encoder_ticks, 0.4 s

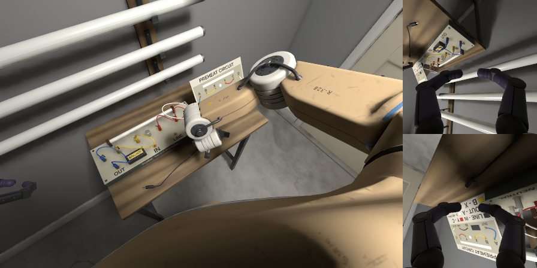R joints 69 3 -117 80 -79 -51 123, 422 -203 823, 51 -34 -79, 55 83 0, 29, tips 0 -23 130, 0 22 131. L joints 14 97 -39 139 -26 -22 5, 343 349 1010, 58 -27 -77, 42 91 0, 25, tips 0 21 130, 0 -20 131. Torso joints 587. Base. Head -20 59. Camera 79 -21 1441, 48 -18 -86, -35 -94 0
2830,2081,713,2956,1152,1469,3447,29,0,-23,130,0,22,131,2205,3151,1607,3632,1747,1793,2102,25,0,21,130,0,-20,131,587,0,0,2048,1815,2720

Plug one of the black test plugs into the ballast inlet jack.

2821,2081,704,2937,1182,1467,3422,29,0,-23,130,0,23,131,2205,3151,1607,3632,1746,1793,2103,25,0,21,130,0,-20,130,587,0,0,2048,1812,2721
